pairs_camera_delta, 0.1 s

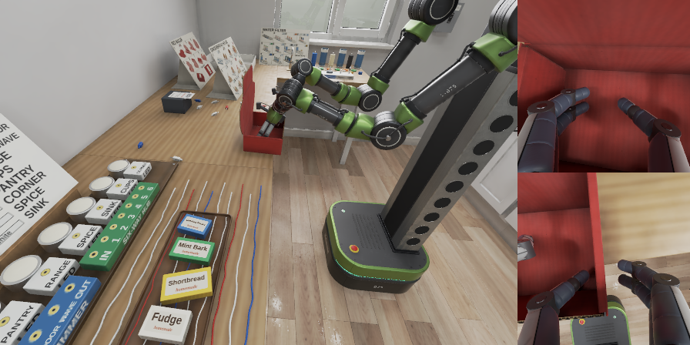R 90 -243 1073, -37 68 63, 14 -63 77, 40, tips 0 -29 146, 12 28 147, -12 28 146. L 6 -147 970, -50 72 48, 13 -49 86, 39, tips 0 28 145, 12 -28 147, -12 -28 147. Base. Camera 506, 4 -79 -62

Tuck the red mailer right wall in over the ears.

R: position x=-3 y=-30 z=-21 rotation rx=-0.4 ry=-0.2 rz=+0.2 grip=+1 thumb thumb_x=+0 thumb_y=+0 thumb_z=+0 index index_x=+0 index_y=+0 index_z=+0 middle middle_x=+0 middle_y=+0 middle_z=+0 | L: position x=+1 y=+12 z=+7 rotation rx=-1.5 ry=+0.4 rz=-0.7 grip=+11 thumb thumb_x=+0 thumb_y=+11 thumb_z=+2 index index_x=+0 index_y=+0 index_z=+0 middle middle_x=+0 middle_y=+0 middle_z=-1 | base forward=+0 left=+0 turn_left=+0.0
